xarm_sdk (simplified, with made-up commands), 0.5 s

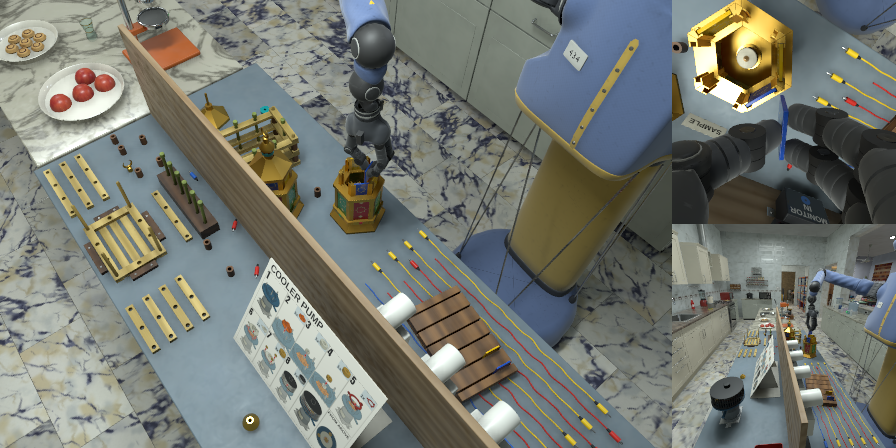R 619 -203 1097, -4 7 -100, -51 86 8, 0, tips 0 -12 176, 15 10 178, -15 9 179. Base. Camera 1185 537 2202, -30 -47 -83, -85 53 0
arm.set_servo_cartesian([618.7, -203.0, 1097.1, 175.6, 0.0, -149.5])
arm.set_gripper_position(0)
arm.move_thumb(0.0, -11.8, 176.4)
arm.move_index(15.2, 10.2, 177.9)
arm.move_middle(-15.2, 9.1, 178.5)
base.move(0.0, 0.0, 0.0)

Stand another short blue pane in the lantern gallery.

arm.set_servo_cartesian([629.9, -302.4, 1075.5, 175.8, -0.2, -145.3])
arm.move_thumb(0.0, -1.5, 171.9)
arm.move_index(15.2, 2.6, 175.0)
arm.move_middle(-15.2, -0.2, 174.6)
base.move(0.0, 0.1, 0.0)
